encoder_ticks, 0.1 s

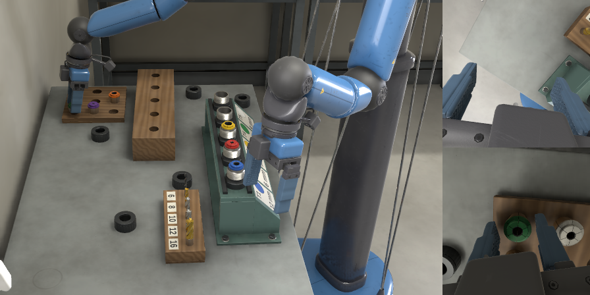R joints 25 35 37 3 -62 -17, 592 -448 45, 17 -3 -98, -17 -99 0, 46. L joints 20 10 110 0 -110 -21, 487 366 242, 17 6 -98, 0 -100 -6, 94. Torso joints 837. Base. Camera 1051 1127 947, -44 -72 -54, -87 50 4
2338,2441,2466,2081,1348,1854,46,2279,2166,3304,2048,792,1814,94,837,0,0,2048

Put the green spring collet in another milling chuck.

2338,2440,2467,2081,1346,1854,21,2279,2167,3304,2048,792,1814,94,837,0,0,2048
